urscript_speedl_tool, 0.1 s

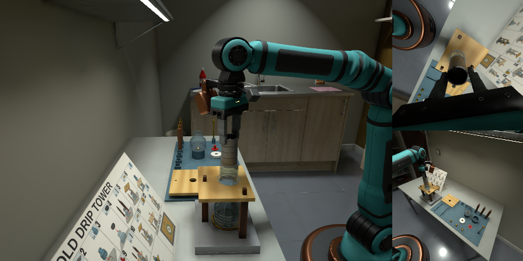R 90 245 632, 1 100 -1, -71 0 -71, 47. Camera 562, -1 33 94, 100 2 0

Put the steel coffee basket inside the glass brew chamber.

speedl(in_tool([0.005, 0.004, 0.077, 0.00, 0.00, 0.00]), a=5)
rq_move(165)
